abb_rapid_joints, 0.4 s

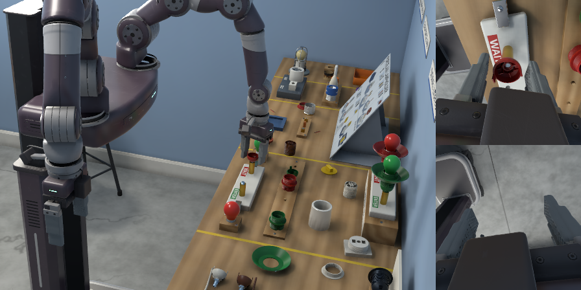R joints 69 16 26 104 0 35 -69, 189 -523 1067, 0 0 -100, 0 -100 0, 94. L joints 4 47 28 92 0 13 66, 429 211 879, -1 0 -100, 94 -35 -1, 52. Torso joints 823. Base. Camera 690 -1415 1792, -20 86 -47, 97 25 5
T_ROB_R: MoveAbsJ [69.0,16.1,25.6,103.7,0.0,34.6,-69.0], vmax, fine, tool0;
T_ROB_R: g_MoveTo 94.0;
T_ROB_L: MoveAbsJ [3.5,47.4,28.1,92.1,0.0,13.0,66.1], vmax, fine, tool0;
T_ROB_L: g_MoveTo 51.9;
Set_torso [822.9];
Set_base [0.0,0.0,0.0];

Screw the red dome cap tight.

T_ROB_L: MoveAbsJ [3.7,47.1,28.3,92.3,1.3,12.6,114.2], vmax, fine, tool0;
T_ROB_L: g_MoveTo 33.9;
Set_base [0.0,0.2,0.0];
